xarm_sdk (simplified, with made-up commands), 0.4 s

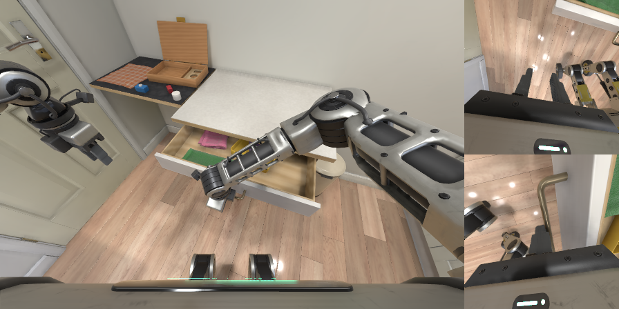R 339 29 28, 20 -7 -98, 92 -32 22, 0. L 370 364 230, 0 0 -100, -34 -94 0, 36. Base. Head 0 52. Camera 114 0 572, 62 0 -79, 0 -100 0
right.set_servo_cartesian([339.2, 28.9, 28.3, 167.5, -0.1, 70.8])
right.set_gripper_position(0)
left.set_servo_cartesian([369.7, 364.4, 230.5, -179.8, 0.0, -19.7])
left.set_gripper_position(278)
base.move(0.0, 0.0, 0.0)
head.move(0.0, 52.0)

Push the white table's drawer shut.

right.set_servo_cartesian([438.8, -7.0, 30.3, 157.8, 0.1, 70.3])
right.set_gripper_position(2)
left.set_servo_cartesian([370.8, 364.0, 229.8, -179.8, 0.1, -19.7])
base.move(-0.1, 0.0, 0.0)
head.move(0.0, 51.9)
